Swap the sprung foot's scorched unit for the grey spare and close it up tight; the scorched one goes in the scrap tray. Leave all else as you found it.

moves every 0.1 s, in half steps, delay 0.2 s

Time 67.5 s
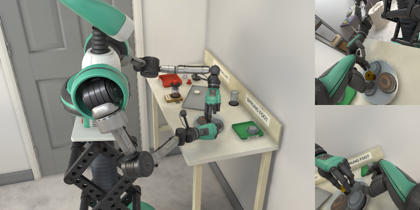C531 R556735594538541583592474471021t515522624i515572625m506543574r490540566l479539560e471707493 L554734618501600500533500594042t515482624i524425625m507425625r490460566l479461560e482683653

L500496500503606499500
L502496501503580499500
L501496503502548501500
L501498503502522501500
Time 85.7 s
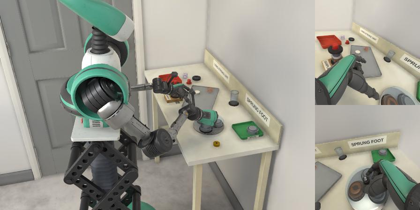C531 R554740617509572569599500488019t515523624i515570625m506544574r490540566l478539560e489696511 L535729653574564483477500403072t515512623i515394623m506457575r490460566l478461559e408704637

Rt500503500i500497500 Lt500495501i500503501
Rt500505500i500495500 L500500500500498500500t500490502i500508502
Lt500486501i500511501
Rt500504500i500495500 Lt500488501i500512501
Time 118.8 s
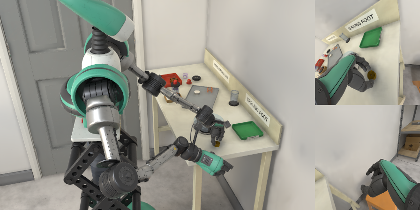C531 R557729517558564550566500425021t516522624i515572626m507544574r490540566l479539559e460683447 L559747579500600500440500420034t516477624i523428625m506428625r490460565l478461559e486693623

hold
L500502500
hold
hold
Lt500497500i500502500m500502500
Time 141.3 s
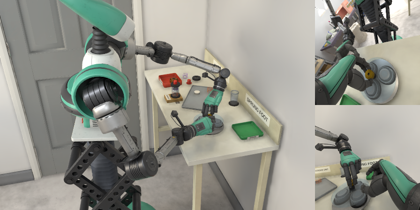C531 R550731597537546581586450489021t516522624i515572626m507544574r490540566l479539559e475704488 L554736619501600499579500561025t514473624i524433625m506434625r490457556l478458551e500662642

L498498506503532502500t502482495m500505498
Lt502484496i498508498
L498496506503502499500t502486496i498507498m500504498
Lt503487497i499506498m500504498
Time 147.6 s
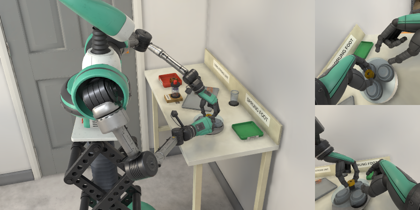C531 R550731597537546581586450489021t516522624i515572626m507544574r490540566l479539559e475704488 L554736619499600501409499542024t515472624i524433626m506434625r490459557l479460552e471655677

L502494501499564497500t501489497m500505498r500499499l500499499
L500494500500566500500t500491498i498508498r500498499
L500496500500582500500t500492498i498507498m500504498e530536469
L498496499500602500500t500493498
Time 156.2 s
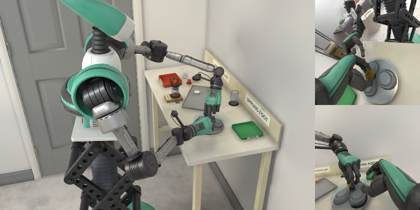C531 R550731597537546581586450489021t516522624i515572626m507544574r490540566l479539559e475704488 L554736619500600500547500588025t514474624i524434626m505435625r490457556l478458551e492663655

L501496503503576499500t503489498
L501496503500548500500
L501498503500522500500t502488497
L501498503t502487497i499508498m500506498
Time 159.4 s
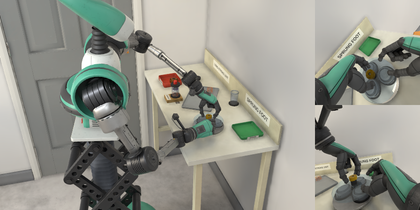C531 R552738602537546581586450489020t515522625i515572626m507544574r490540566l479539559e476705496 L554736620499600500400500505042t515482624i524424625m506425625r490460566l479461560e472658676

L500502500502384501500e561538433
L498502499501384503500
Rt496495500 L498500499501384503500
L496502499502392504500
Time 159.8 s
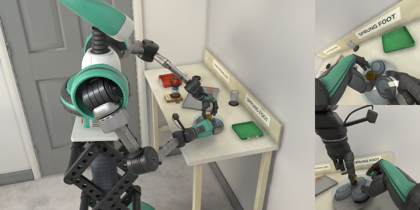C531 R552738602537546581586450489021t515522624i515572626m507544574r490540566l479539559e476705496 L554736620501600499428500431042t515482624i524424625m506425625r490460566l479461560e481667666

L495500497502418504500e536520435
L496500495501446503500
L498500496501474503500
L498502499
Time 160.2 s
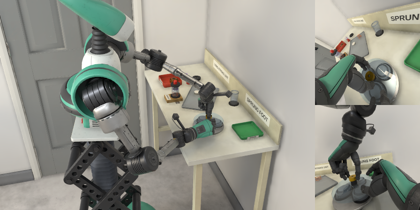C531 R552738602537546581586450489022t515521624i515572626m507544574r490540566l479539559e476705496 L554736620501600500496500400043t515482624i524424625m506425625r490460566l479461560e491673649

hold
L502498501500500500500
Lt500499500i500502500m500501500
L501500498t500493500i500507500m500507500
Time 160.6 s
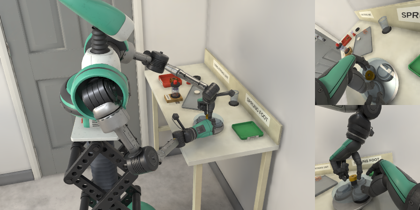C531 R552738602537546581586450489022t515521624i515572626m507544574r490540566l479539559e476705496 L554736620500600500503500400043t515482624i524424625m506425625r490460566l479461560e492674648

L499500497500502500500t500499500i500502500m500501500
L499500494t500495500i499502500m500502500r500500499l500500499
Rt496496500 L499500494500502500500t500498500i500503500m500503500r499500500l500499500
L499500497500502500500t500496500i500505500
L500500500500504500500t500496500i500505500m500505500r500500501
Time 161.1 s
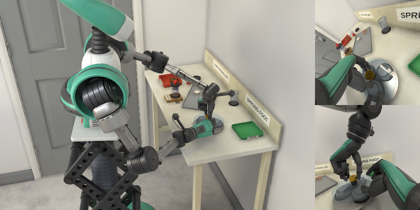C531 R552738602537546581586450489022t515521624i515572626m507544574r490540566l479539559e476705496 L554736619500600500503500400036t515479624i524428625m506428625r490460566l479461560e492674648

L500500500500522500500t500496500i500504500m500504500
L500500500498548499500t500499500i500501500m501500500l500501500
L500498500498580499500t500497499i500503499m500501499r500500499e472476561
L501498503498604499500t500493498i499505498m500503498r500500497l500500497
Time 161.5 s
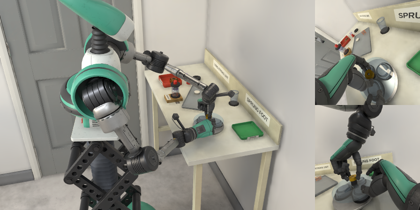C531 R552738602537546581586450489022t515521624i515572626m507544574r490540566l479539559e476705496 L554736619500600500492500400027t515474624i524432626m506433625r490460566l478460560e490673651

L503498502501616498500t501489497i499507498m500505498l501499497
Rt496496501 L502498501499620497500r500500497e443456580
L502498501498620499500t501488497m500505499r500500497l501499498
L502498501498620499500r500500497l501500498
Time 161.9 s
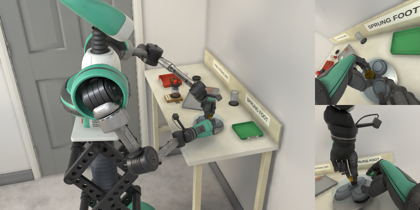C531 R552738602537546581586450489021t515521624i515572626m507544574r490540566l479539559e476705496 L554736619500600500435500424026t515474624i524434625m506434624r490460564l478461558e483668663

L502496501498612499500r500500497l500500498
Rt496496500 L500496500497602498500r500500497l500500498e473456530
L503496499497590498500
L503496499497576498500t500490498r500499497l500499498
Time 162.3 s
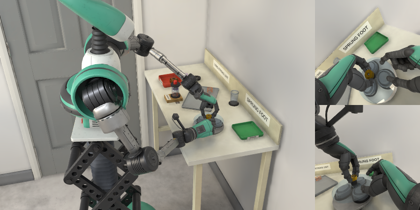C531 R552738602537546581586450489021t515521625i515572626m507544574r490540566l479539559e476705496 L554736619499600501400499498025t516473624i524433625m506434625r490460561l479460555e472660675

L502494501498566499500
L503494502499564497500
L504496501501564498500r499499499l500499498
L504496501501566498500
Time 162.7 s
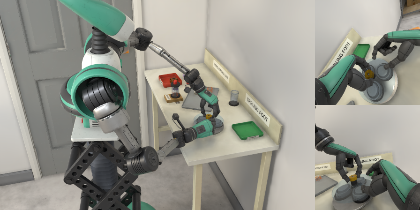C531 R552738602537546581586450489021t515522625i515572626m507544574r490540566l479539559e476705496 L554736619499600500418499557025t515473624i524433625m506433625r490459557l479459553e473653677

L503496499498568499500e514534483
L500496500498572499500t499489497r500499499e515548477
L500498500500588500500
Rt497496499 L498498499500606500500
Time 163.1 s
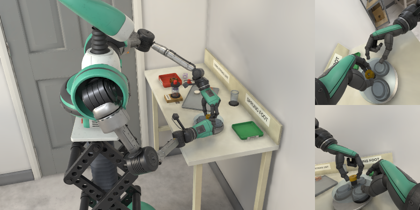C531 R552738602537546581586450489021t515522625i515572626m507544574r490540566l479539559e476705496 L554736619500600501447499585025t516474624i524433625m506434625r490458557l478458551e475656675

L498498499500618500500
L497498498500620500500
L497498498502614501500e581498400
L496498499502602501500
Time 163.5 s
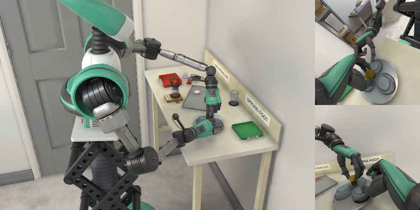C531 R552738602537546581586450489021t515522624i515572626m507544574r490540566l479539559e476705496 L554736619501600500514500599025t517473624i524433625m506434625r490458556l478458551e485663664

L499498502502574501500t493489497r500499500
Rt497496501 L499498502503546502500e528490451
Rt496496501 L498498503503522502500
L498498503t492490497
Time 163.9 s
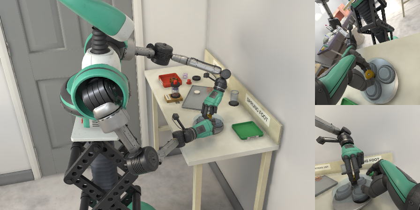C531 R552738602537546581586450489021t515522624i515572626m507544574r490540566l479539559e476705496 L554736619501600499574500568024t520473624i524433625m506435625r490457556l478458551e498663646

hold
hold
hold
L501500498500512500500t493487496i499507498m500507497
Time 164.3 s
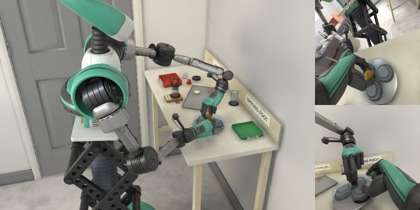C531 R552738602537546581586450489021t515522624i515572626m507544574r490540566l479539559e476705496 L554736619500600500579500561025t518473624i524433625m506433625r490457556l478458551e500662643

L500500500500526500500t495478493i499511497m500511496l500500501
L500500500500538500500t495475491i499513496m500513495
L499500497500546500500m500513495
Rt497496501 L499498497500540500500t493475491i498512497m501514495
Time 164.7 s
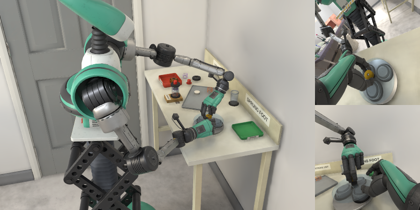C531 R552738602537546581586450489021t515522624i515572626m507544574r490540566l479539559e476705496 L554736619500600500584500554023t518472624i524434625m505434625r490457556l478458551e501662641

L498498499501528498500t490476491m501513495l501500499
L498498499501516498500t488477491i498511497m501511495
Lt485480493i499509497m501509496
L500500500t486485495i499507498m501507497
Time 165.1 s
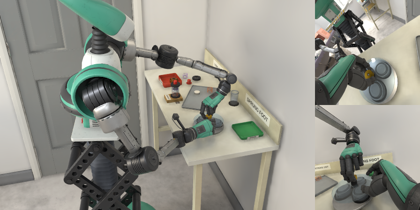C531 R552738602537546581586450489021t515521625i515572626m507544574r490540566l479539559e476705496 L554736619500600500595500532021t523471624i524435625m505435625r490457556l478458551e503662636

Rt498496500 Lt487487496i499505499m501505498
Lt488490496i499504499m501504498
Rt498494500i500502500 Lt493493498i500503499m501503499
Rt497490500i500505500 Lt497497500i500501500m500501500
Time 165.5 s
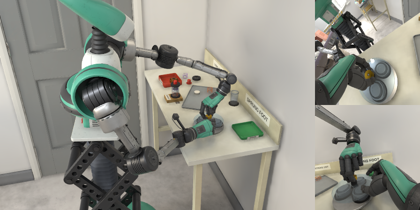C531 R552738602537546581586450489021t515522625i515572626m507544574r490540566l479539559e476705496 L554736619500600500596500530023t522472624i524435625m505435625r490457556l478458551e503662636

Rt497489500 L499500502500500500500t504499500i500500499m500499500
Rt497489499 L499498502t503500500i500499500
R497498501t497490499 L499496502500502500500t502501500i500498500m500498500
R497492501t497491499 L500486500t501501500i500498500m500498500
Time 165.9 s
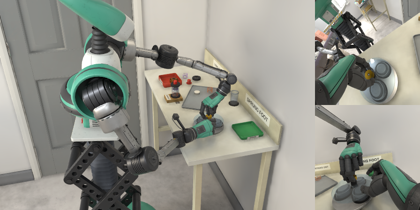C531 R552738602537546581586450489026t515519625i515576626m507544574r490540566l479539559e476705496 L554736619500600500596500529026t520474625i524434625m505434625r490457556l478458551e503662636

R497484498t497492500 L498474496500498500500t500505500i500495500m500494500r500501501l500501501
R488474490 L495460482500488500500t497509500i500492500m500491500r500500503
R478466478t498496500 L488448471498478499500t495507500i500492500m501493500r500502506l500501504e491476547
R467460466t501504501e485496447 L480436468497464498500t495504500i499495500m501496500r500501503l500501503e476472568
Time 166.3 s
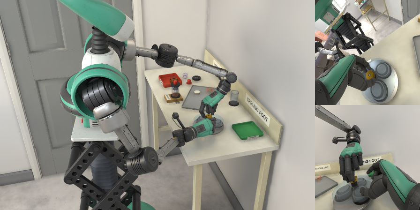C531 R552737602537546581586450489032t515513624i515577626m507544574r490540566l479539559e476705495 L554733619500600500596500529030t522476625i524431625m505431625r490457556l478458551e502661638

R457460457t502507501e481492437 L472430477498454496500t496501500r500503504l501502506e462472587
R450464455t502507500e478492435 L468430498498450492500r500502504
R455468459 L470436521498452489500l501501504
R468476469 L476454530497462491500
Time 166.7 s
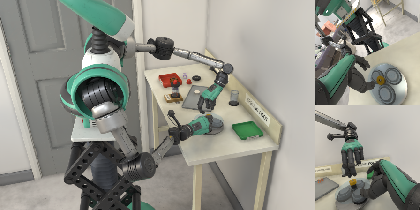C531 R544728594537546581586450489031t514514625i515577626m507544574r490540566l479539559e471704482 L549720613503600500584497554045t516483625i524423625m506424625r490460562l479461556e495654656

R482482481 L485472526497476493500r500500502
R489492491 L493486514498488496500r500499501l500500501
R496498495 L497494508r500499501
hold
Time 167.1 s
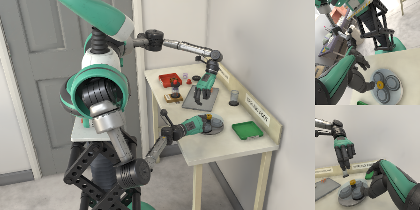C531 R538724589537546581586450489029t515517624i515577626m507544574r490540566l479539559e468703476 L545711618510599501569492572045t515483625i523423625m506424625r490461565l479461559e486651667

hold
L500500500
hold
R500498500
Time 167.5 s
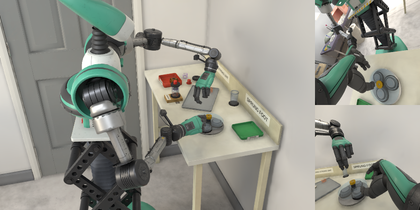C531 R538724588537546581586450489029t515517624i515577626m507544574r490540566l479539559e468703475 L545711619511599500568492572045t515483625i523423625m506424625r490460566l479461560e486651667

hold
hold
hold
hold
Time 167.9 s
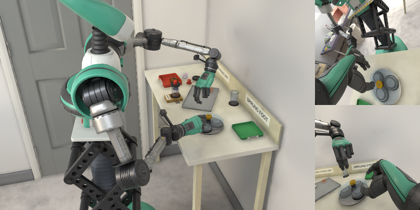C531 R538724588537546581586450489029t515517624i515577626m507544574r490540566l479539559e468702475 L545711619511599500569493572045t515483625i523423625m506424625r490460566l479461560e486651667

hold
hold
hold
hold
